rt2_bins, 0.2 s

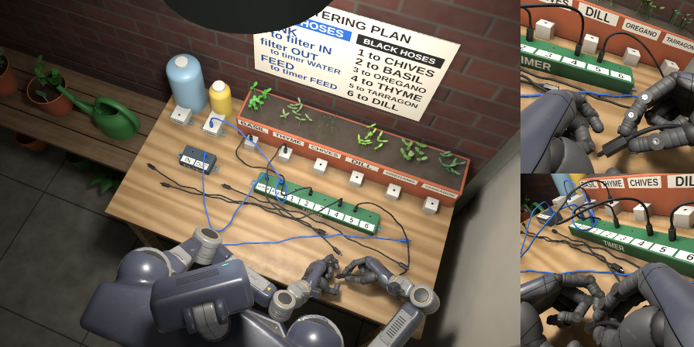R 349 -258 929, -38 69 -61, 89 46 -2, 0, tips 14 39 124, 23 55 125, 6 49 125, -10 41 61, -21 40 55. L 341 -237 904, 27 -77 -58, -94 -33 0, 26, tips 16 -19 106, 16 -75 108, 6 -44 74, -10 -40 66, -22 -39 59. Base. Camera -50 -156 2372, 39 17 -91, 37 -93 -2

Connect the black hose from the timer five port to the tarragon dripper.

0 128 125 133 126 129 125 255 128 128 128 128 128 128 128 128 128 128 128 128 128 128 128 125 139 134 128 128 128 185 128 128 128 128 128 128 128 128 128 128 128 128 128 128 128 128 128 128
